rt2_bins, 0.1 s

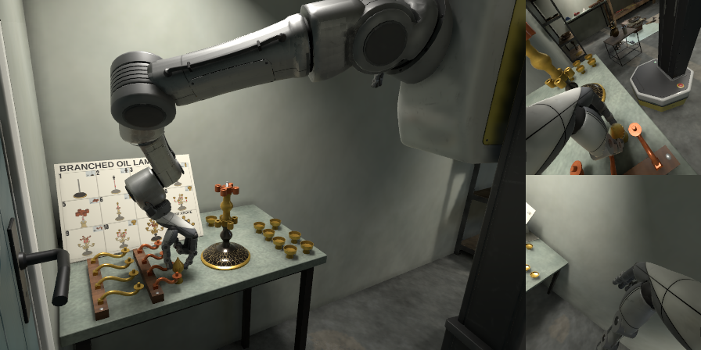R 585 -204 547, 0 -7 -100, 96 28 -2, 104, tips 9 -10 133, 25 112 135, 7 113 135, -11 113 131. L 403 530 52, -18 14 -97, -15 97 17, 14, tips 15 -28 134, 17 -69 135, 7 -47 76, -11 -43 69. Base. Camera -397 569 543, 91 -30 -28, -30 -95 5

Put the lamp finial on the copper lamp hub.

0 128 128 128 128 128 128 0 128 128 128 128 128 128 128 128 128 128 128 128 128 128 130 128 128 128 255 128 128 128 128 128 128 128 128 128 128 128 128 128 128 128
